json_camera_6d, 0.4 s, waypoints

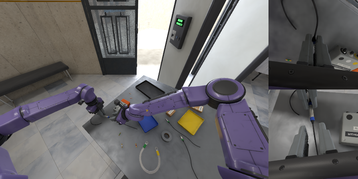R -135 178 578, -70 31 64, 32 -66 68, 24. L -215 170 608, 24 76 61, 32 -65 69, 9. Base. Head 0 44. Camera 593, 0 -72 -69
{"right": {"position": [-0.135, 0.178, 0.578], "rotation": [-0.633, -0.685, -0.362, 0.322, -0.657, 0.681], "gripper": 0.024}, "left": {"position": [-0.215, 0.170, 0.608], "rotation": [-0.917, -0.029, 0.398, 0.319, -0.655, 0.685], "gripper": 0.009}, "base": [0.000, 0.000, 0.000], "head": [0.001, 0.768]}

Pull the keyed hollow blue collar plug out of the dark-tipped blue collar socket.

{"right": {"position": [-0.173, 0.189, 0.607], "rotation": [-0.623, -0.691, -0.367, 0.322, -0.654, 0.685], "gripper": 0.024}, "left": {"position": [-0.215, 0.170, 0.609], "rotation": [-0.917, -0.029, 0.399, 0.319, -0.655, 0.685], "gripper": 0.000}, "base": [0.000, 0.000, 0.000], "head": [0.002, 0.768]}
